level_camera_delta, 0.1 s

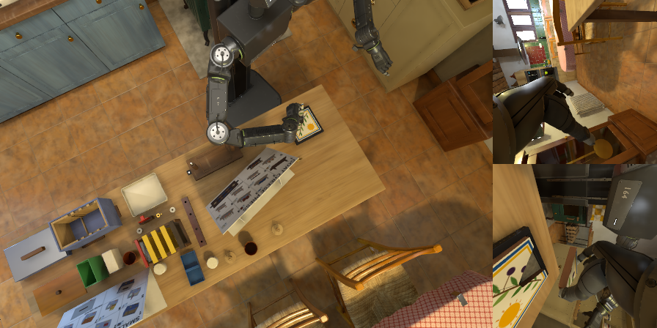R 251 1245 473, 69 64 32, -42 -1 91, 34, tips 13 7 105, 13 70 105, 6 37 53, -8 36 48, -18 35 43. L 657 1212 684, 76 64 11, -14 0 99, 54, tips 12 7 104, 12 -85 105, 5 -36 62, -8 -34 55, -18 -33 50. Base. Camera 2203, 0 98 17, 100 0 0

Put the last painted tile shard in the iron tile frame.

R505549505499496500485t501523497i502479497m500500501r500500500l500500500 L500500500500500500499t500500500i500501500m500500500r500500500l500499499 B500500500
